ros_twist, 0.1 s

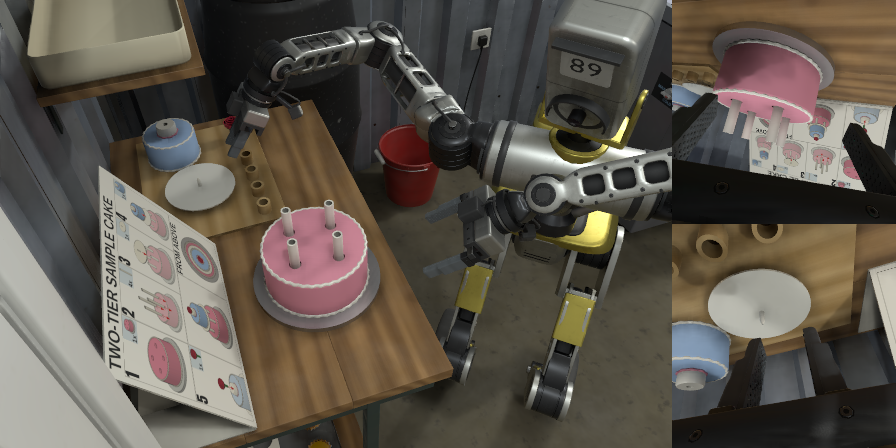R 191 -652 148, 33 -41 -85, 78 62 1, 34. L 301 -180 156, 20 -75 -63, 96 29 -4, 110. Base. Camera 930 -42 862, -62 -32 -72, -42 91 -4

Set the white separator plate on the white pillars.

right_twist: {linear: {x: 0.031, y: -0.181, z: -0.149}, angular: {x: 0.00, y: 0.00, z: 0.00}}
right_gripper: {position: 0.034}
left_twist: {linear: {x: 0.000, y: 0.000, z: 0.000}, angular: {x: 0.00, y: 0.00, z: 0.00}}
left_gripper: {position: 0.110}
cmd_vel: {linear: {x: 0.000, y: 0.000}, angular: {z: 0.00}}
